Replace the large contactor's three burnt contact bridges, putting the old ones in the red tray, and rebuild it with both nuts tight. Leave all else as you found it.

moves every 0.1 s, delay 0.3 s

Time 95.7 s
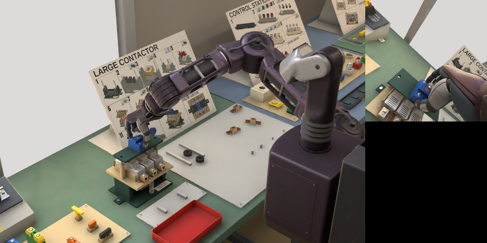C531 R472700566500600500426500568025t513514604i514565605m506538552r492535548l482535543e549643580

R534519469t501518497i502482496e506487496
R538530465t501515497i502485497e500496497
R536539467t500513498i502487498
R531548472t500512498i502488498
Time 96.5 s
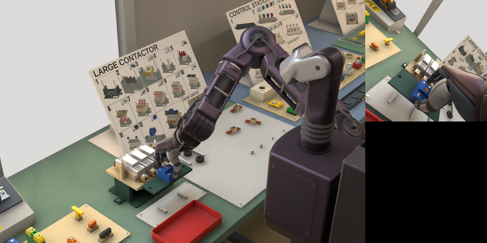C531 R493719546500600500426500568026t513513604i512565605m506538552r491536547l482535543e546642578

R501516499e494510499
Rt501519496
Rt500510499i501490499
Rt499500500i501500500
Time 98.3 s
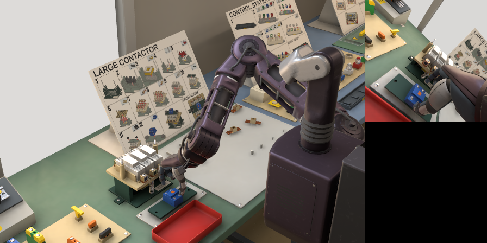C531 R494721546500600500426500568036t513507605i513573606m506537562r492533555l482533550e547639576

R469481548e510510516
R470490545
R478499533
R487505520
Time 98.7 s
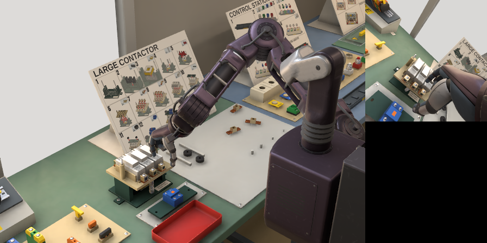C531 R485705559500600500426500568038t513505605i513574606m506537562r492533556l482533551e555636580

R494505508
hold
hold
R500500498
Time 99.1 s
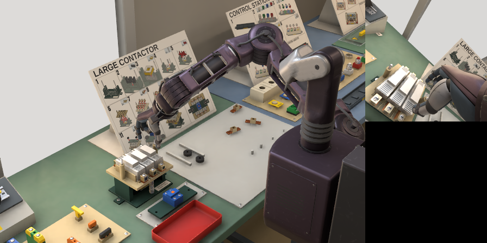C531 R477705572501600500426501568039t513505605i513574606m506537562r492533556l482533551e554640583

hold
hold
R500507498
R500514498t500506500i500495500
R500518498t500511500i500489500
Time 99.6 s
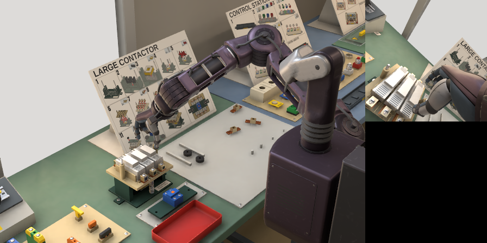C531 R477706572500600500426500568039t513505605i513574606m506537562r492533556l482533551e554640583

R500516498t500501500i500499500
R501510498t500507499i500494499m500500499r500500499l500500499
Rt500499500i500498500m500500501
R500500499501500501500t500507499i500490499m500500499
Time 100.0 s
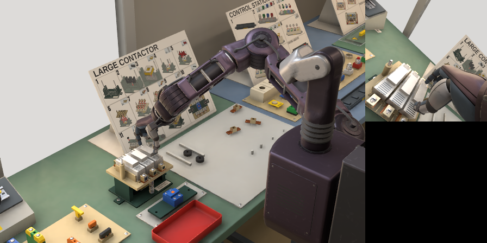C531 R477712572500600500426500568028t513511605i513567606m506537562r492533556l482533551e552644583

R500499499t501512499i501485498m500500497r500500498l501500498
Rt501517497i502482496m500500497r500500497
Rt501517497i502484497m500500497l501500498
Rt501520496i502481496m500500497r500500498l500500498
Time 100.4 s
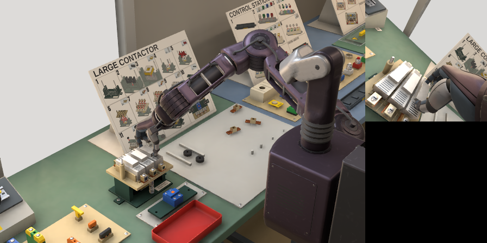C531 R477713572500600501426499568027t513512604i512565605m506537562r492533555l482533550e552644584

Rr500500498l500500498
Rm500500497r500500498l500500498
Rr500500498
Rm500500498r500500498l500501498
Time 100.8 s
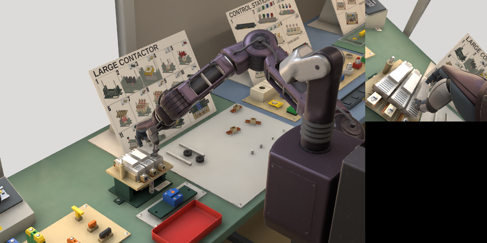C531 R477713572499600501426499568025t513513604i512564605m506537557r492533551l482533546e552644584

R500496499m500500498r500501498
R500489499e503492497
R500483498
R501480498t501519496m500501499r500501499l500501499
R501474499
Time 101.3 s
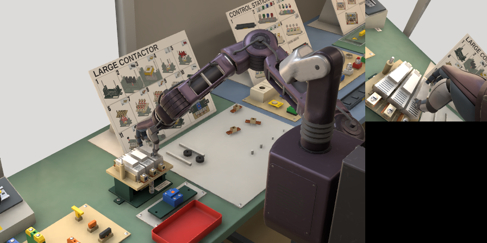C531 R477711572499600501426499568025t513513604i512564605m506537554r492534548l482534544e553643583

R501465500
R504460502
R508462506r499501499l500500499e516483499
R513474513e520488504
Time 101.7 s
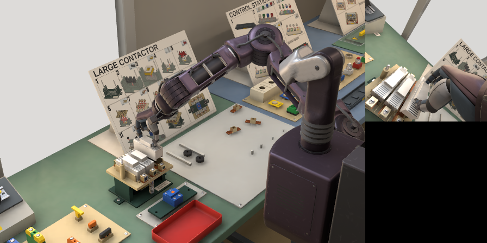C531 R477701572499600501426499568025t512513604i512564605m506538553r492535548l482535543e555638582

R519490520e523496511
R524504526e527504518
R527510530e530508520
R525516527499500499500e527511518
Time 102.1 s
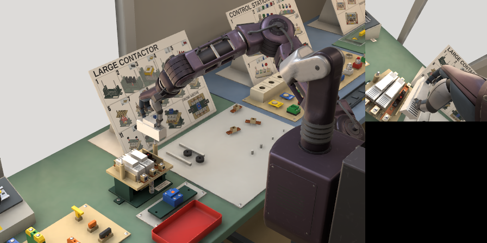C531 R481690576499600501426499568025t513513604i512564605m506538553r491536547l481535543e561634582

R520524521e519514515
R512536513e508518513
R507552508e499525513
R504561504e493530512
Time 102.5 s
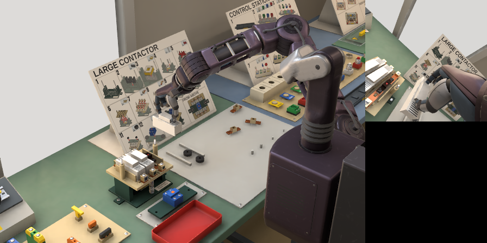C531 R491695587500600500426500567025t512513604i512564605m506538553r491536547l481535542e572636590

R503560502e489531509
R501547500
R501532499
R500518498
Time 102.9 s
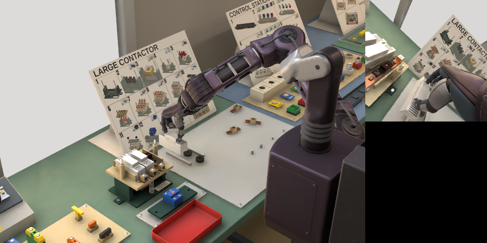C531 R494719591500600500426500567025t512513604i512564605m506538553r491536547l481535542e571649595

hold
Rt500509499i501490499
Rt500501500i500499500
R500498499t500498500i500502500
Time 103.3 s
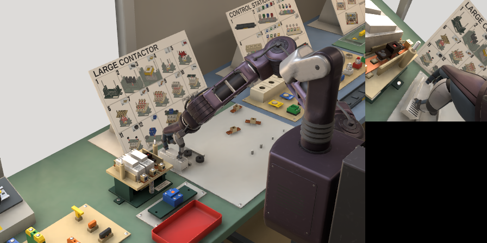C531 R494729591500600500426500567025t512513604i512564605m506538553r491536547l481535542e569655597

Rt500496500i500504500
Rt500491500i500509500m500499502r500500501l500500501
Rm500499506r500499505l501498504
Rt500495500i500505500m500498506r500499504l500499503
R500498499t500499500m500499506l501499505
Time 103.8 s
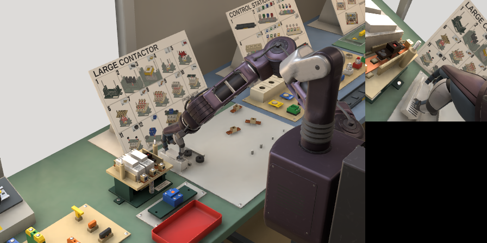C531 R494728591500600500426500567031t512510604i512568605m506538553r491536547l481535542e569655597

R500493499m500500504r501498503
R500487498l501499503
R498481496r500499503l500500501
R495479492m500500501l500500501
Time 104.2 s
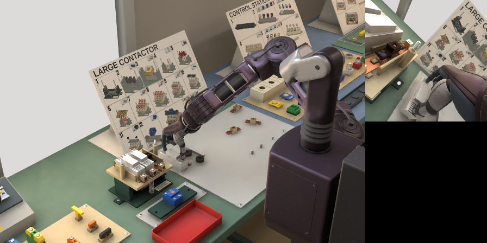C531 R494728591500600500426500567039t512504605i512575606m506536559r491535551l481534546e569654597

R486476483l500500501e488484490
R477476473r500501501e477483484
R468474463e468483478
R465476458501500500500e464486474
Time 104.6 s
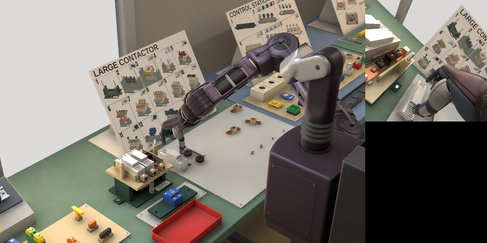C531 R494722590500600500426500567039t512504605i512575606m506536562r492533554l482533549e570651596

R466477459e465489473
R469480463e469491474
R477485473e478494480
R485490482e486496486
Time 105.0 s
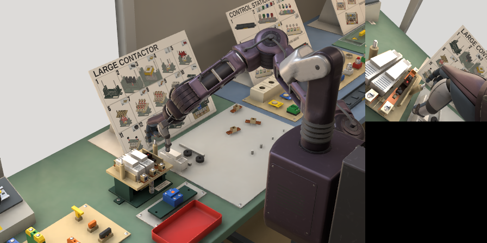C531 R482712578500600500426500568039t512504605i512575606m506536562r492534555l482533550e558645588

R493495490
hold
hold
hold
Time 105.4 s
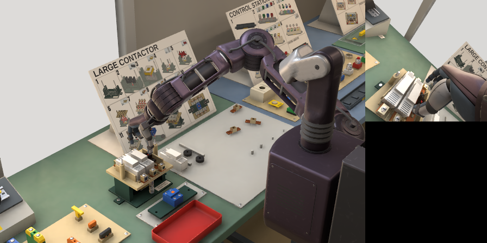C531 R472706566500600500426500568039t512504605i512575606m506536562r492534555l482533550e548642579

hold
R500507499
R499514499t500505500i500496500
R499517499t500511500i500490500
R500515499i500490500
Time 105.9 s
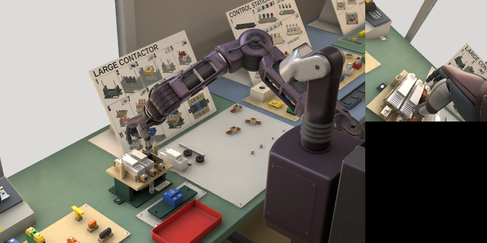C531 R472706566500600500426500568039t512504605i512575606m506536562r492534555l482533550e548642579

R500509499t501502500i501498500
R501504499t501508499i501492499m500500498r500500499l500500499
Rt501515498i502485498m500500497r500500497l501500498
Rt501518497i502483497
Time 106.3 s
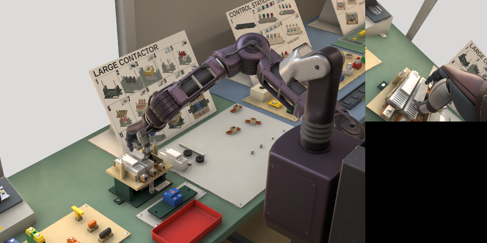C531 R471712566500600501426500568027t512512605i512567606m506536562r492534555l482533550e546645579

Rt501519496i502481496m500500497l501500498
Rt501519496i502481496m500500497r500500498l501500498
Rr500500498
Rm500500497r500500498l500500498
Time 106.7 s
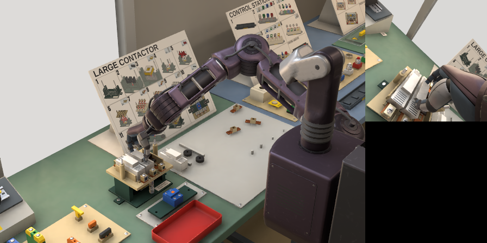C531 R471712566500600500426500568024t513514604i513565605m506536559r492534552l483533548e546646579

R500500499499499500500
Rm500500497r500500498l500500498
R500500499500500500500
R500496499
R500490498m500501499r500501499l500501499
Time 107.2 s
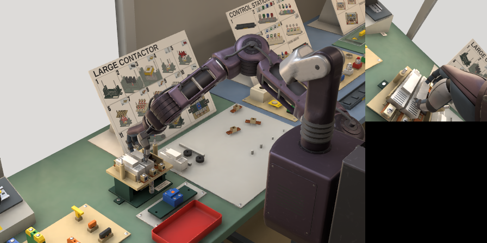C531 R471713566500600500426500567024t513514604i513565605m506536555r492534550l482533545e546646580

R500483499
R500480499
R502474499e507486497
R506467499r499501499l500501499e512481498
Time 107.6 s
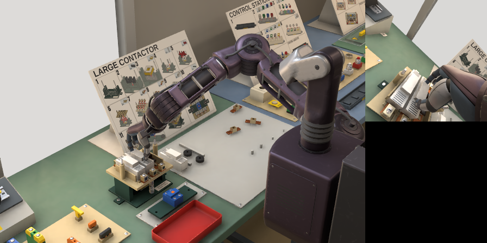C531 R471711566500600500426500567024t513514604i513565605m506537553r492534549l482533544e547645580

R516463501e521479503
R529466505e531480509
R545477509e542483516
R558492512e552489523
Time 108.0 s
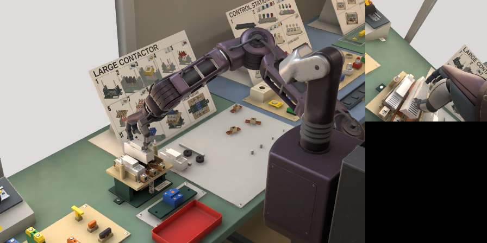C531 R473699566500600500426500567025t513514604i513565605m506537553r492535548l482534543e552638579

R564510513e554499526
R562526513e550510526
R551543511e536521524
R537556507e518529521
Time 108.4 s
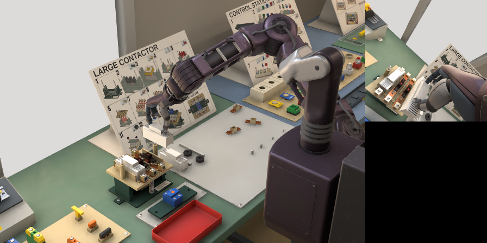C531 R491692570499600500426499567025t513514604i513565605m506537553r491535547l482535543e571633587

R523562503e502534518
R513559501e493535514
R506547500e491530510
R502533499e491522506
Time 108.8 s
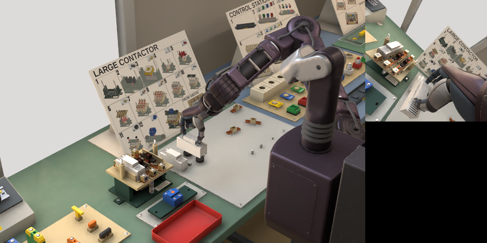C531 R510710574499600500426500567025t513514604i513565605m506537553r491535547l482535543e580644596

R501518499500500500500e495512503
R500507498
Rt501510499i501490499
R500499499t501500500i500499500
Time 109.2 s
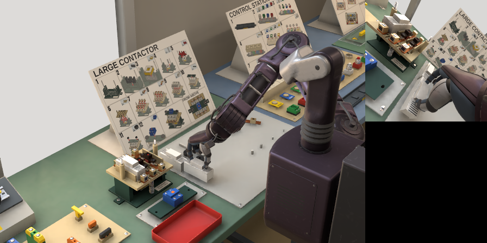C531 R513727575500600500426500567025t513514604i513565605m506537553r491535547l482535543e577652598

Rt500498500i500502500
Rt500496500i500504500
R500499499t499491500i500509500m500500502r500500501l500500501
Rm500500505l501498502
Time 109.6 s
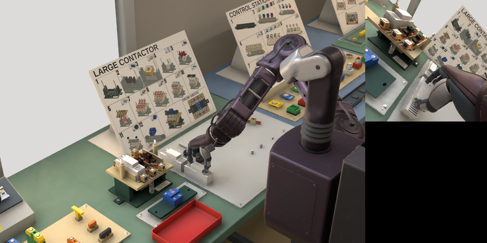C531 R513729575500600500426500567027t513513605i513566606m506537553r491535547l482535543e576654599

Rt500495500i500504500m500499506r500499505l500498504
R500498499m500499506r500499504l500499503
R500492499m500500505
R500484499r500500502l501500501
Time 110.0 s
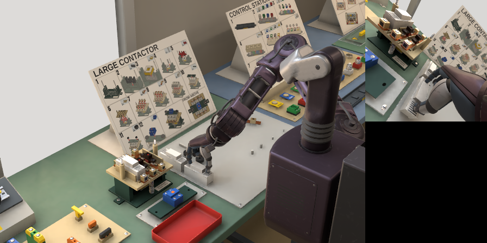C531 R513729575500600500426500567039t512505605i513575606m506537556r491535548l482534544e576653598

R499474498l501500501
R496466497r500500502l500500501
R488457495r500500502l500500501e503471489
R478453492l500500501e494468484
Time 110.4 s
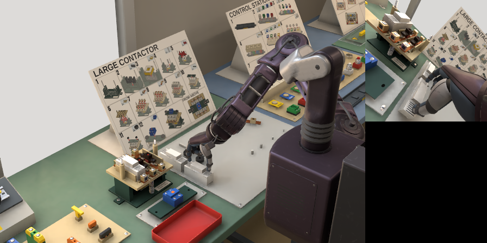C531 R513724575500600500426500567039t513504605i513575606m506537562r491534552l482533547e578650598

R462459486r500500502l500500501e476473480
R449472482l500500501e460484477
R438489479e447495475
R435500478l501500501e443505473
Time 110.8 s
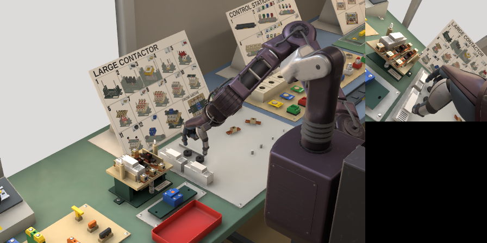C531 R509710573500600500426500567039t513504605i513575606m506537562r491534554l482533548e578641594

R436506478e445511472
R442507479e451515472
R456506484e464513477
R470504489
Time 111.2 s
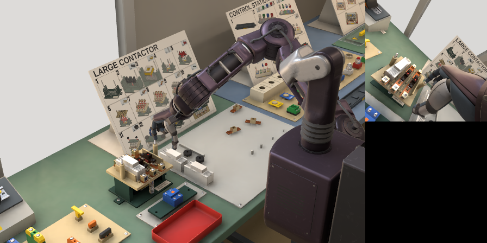C531 R483703565501600500426501567039t513504605i513575606m506537562r491534556l482533550e553639581

R485502495
hold
hold
hold
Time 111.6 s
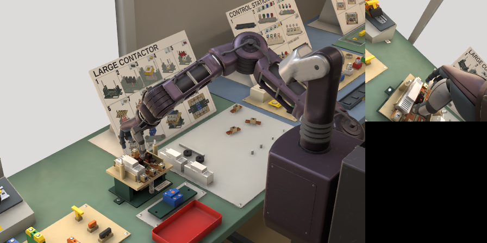C531 R467705560501600500426501567039t513504605i513575606m506537562r491534556l482533550e543643575

hold
hold
R501507499
R501514499t500504500i500496500
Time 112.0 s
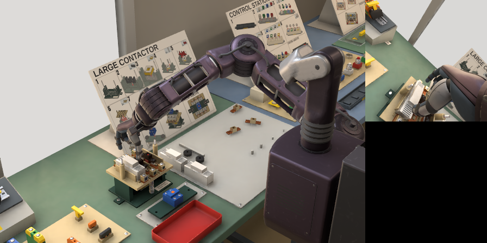C531 R466705560500600500426500567039t513504605i513575606m506537562r491534556l482533550e542643574

R501518499t500511500i500490500
R500516499i500490500
R500510499t500502500i500498500r500500499
Rt500507499i500493499m500500498r500500498l500500499
Rt501515497i501486497m500500497r500500497l500500498
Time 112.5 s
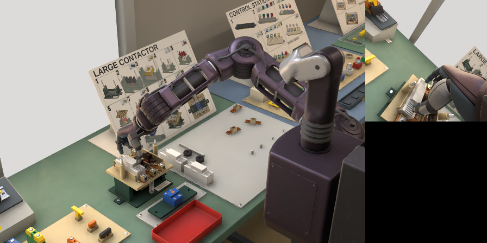C531 R466711560500600500426500567030t513510605i513568606m506537562r491534556l482533550e541647575

Rt501517497i502483497
Rt501519496i502481496m500500497r500500498l501500498
Rr500500498l501500498
Rm500500497r500500498
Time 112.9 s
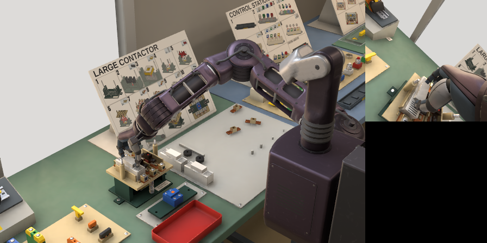C531 R466713560500600500426500567025t513514604i513565605m506537559r492534553l482533548e540647575

Rr500500498l500500498
hold
Rm500500498r500500498l500500498
hold
R501496499
R501490499m500500498r500501498l500501499
R501483499
R500480498
